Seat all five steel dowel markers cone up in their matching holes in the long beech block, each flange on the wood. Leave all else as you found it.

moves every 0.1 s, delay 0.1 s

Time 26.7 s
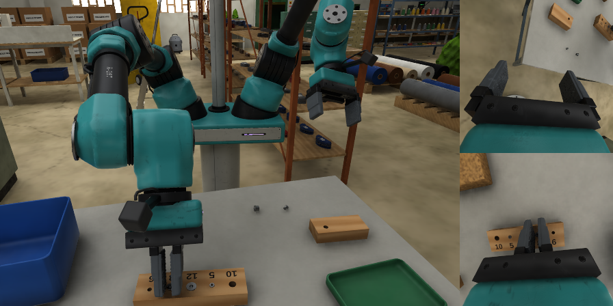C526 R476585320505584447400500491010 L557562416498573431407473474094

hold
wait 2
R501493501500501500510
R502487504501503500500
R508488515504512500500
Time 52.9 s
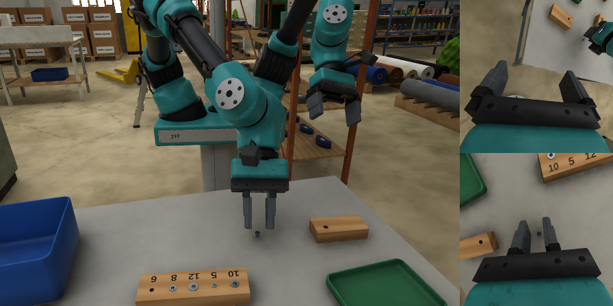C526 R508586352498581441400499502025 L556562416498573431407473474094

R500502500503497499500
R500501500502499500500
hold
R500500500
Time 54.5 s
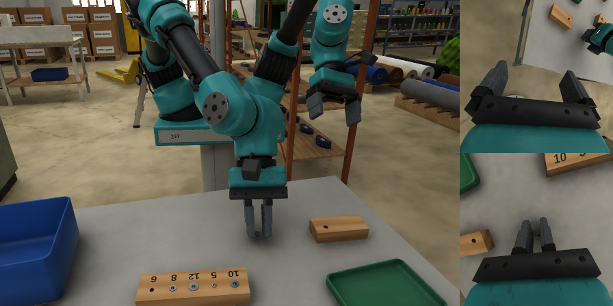C526 R508589352501584446400500497016 L556562416498573431407473474094

hold
hold
hold
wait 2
R500492500
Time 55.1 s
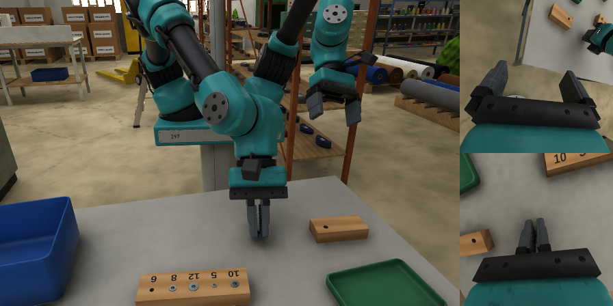C526 R508589352501584446400500497006 L556562416498573431407473474094

R498484498
R488481490500499500500
R476484480
R467490471500499500500
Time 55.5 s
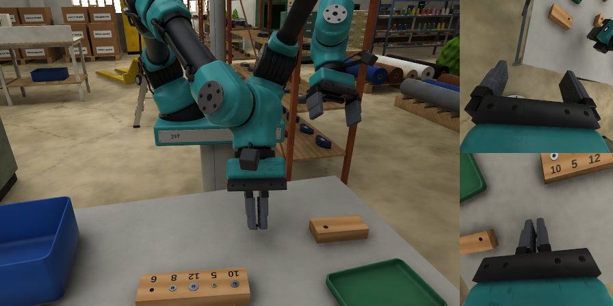C526 R506584350501584446400499496006 L557562416498573431407473474094

R463495467500499500500
R460497466500499500500
R460497466500498500500
R461497466
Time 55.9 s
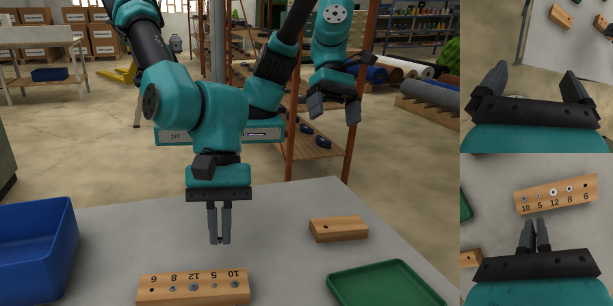C526 R490580336502585447400499495006 L557562416498573431407473474094

R462498467499499500500
R468500473499499500500
R475501478
R485504486
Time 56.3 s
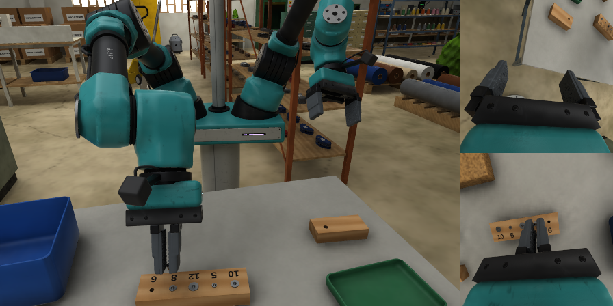C526 R475580324503585447400499493006 L556562416498573431407473474094

R493508494
R498507498
R500505500500499500500
hold
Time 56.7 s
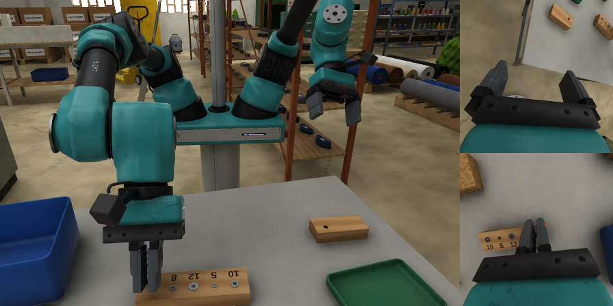C526 R469582319503585447400499493006 L556562416498573431407473474094

R500501500
hold
hold
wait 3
R501500501498500500500
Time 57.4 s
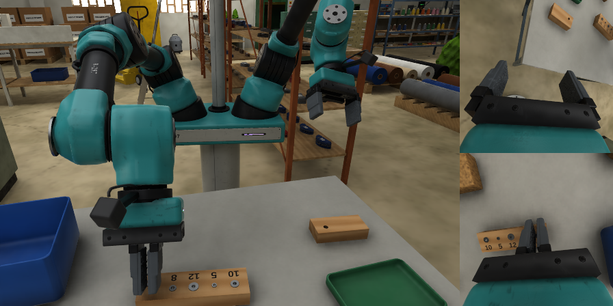C526 R469583319504585447400499492006 L557562416498573431407473474094

R501501501497500500500
hold
R500501500
R500501500
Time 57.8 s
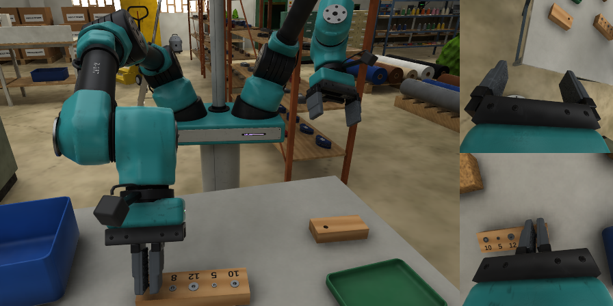C526 R470583319504583445400499492006 L556562416498573431407473474094

R500502500
hold
R500502500
R500502500
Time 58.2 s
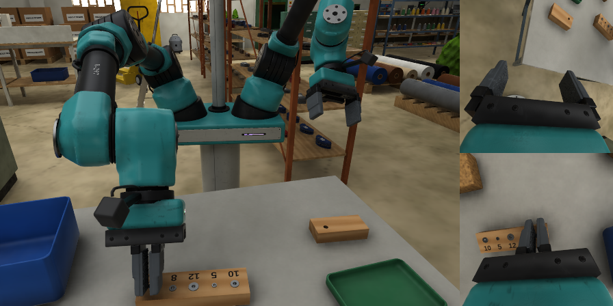C526 R470584319504583445400499492006 L556562416498573431407473474094

R500503500
hold
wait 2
R500500500500500500512
hold
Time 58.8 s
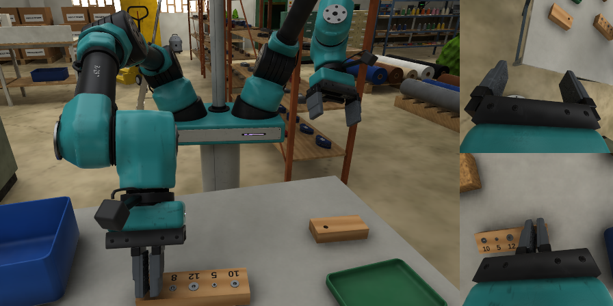C526 R470585319504583445400499492006 L557562416498573431407473474094

hold
hold
hold
hold
R500492500500500500540
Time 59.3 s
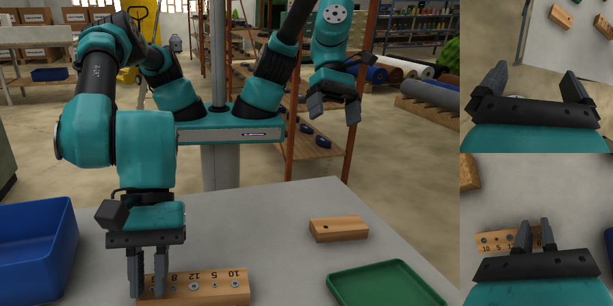C526 R470585319504583445400499492018 L556562416498573431407473474094

R499484503500503500540
R496478512503512500540
R493476523506521500540
R491474530507527499540
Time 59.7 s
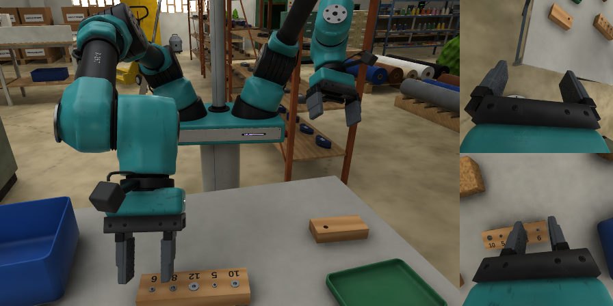C526 R469579321500584446400500500045 L556562416498573432407473474094

R490474535508531498540
R490475536508532497500
R491476533508530497500
R492481527507524497500
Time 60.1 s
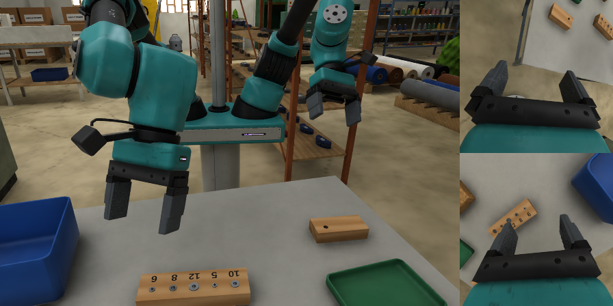C526 R465567336482589459409501542081 L556562416498573432407473474094

R495488519504516498500
R498494510502509499500
R500498503
hold
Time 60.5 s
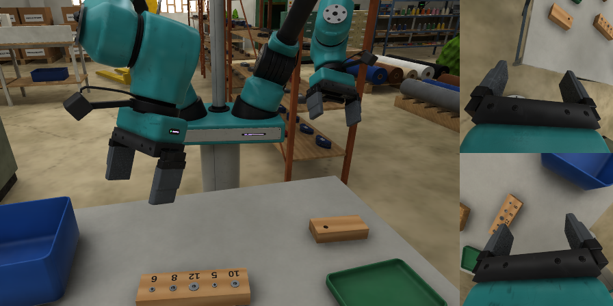C526 R462561344475592470424501565094 L557562416498573431407473474094

hold
hold
hold
hold
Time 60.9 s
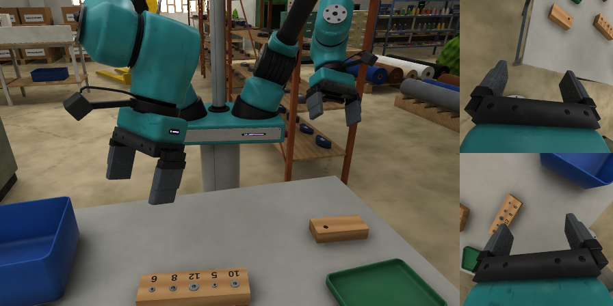C526 R462561344475592471424500565094 L557562416498573431407473474094

hold
hold
hold
hold
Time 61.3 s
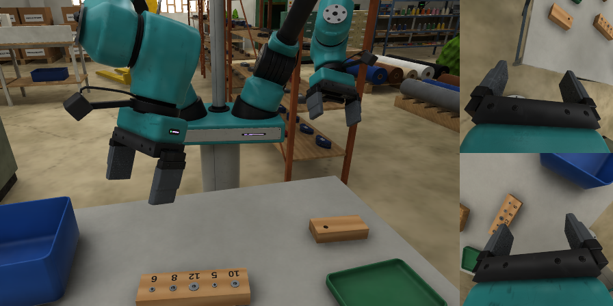C526 R462561344475592471424500565094 L557562416498573431407473474094

done
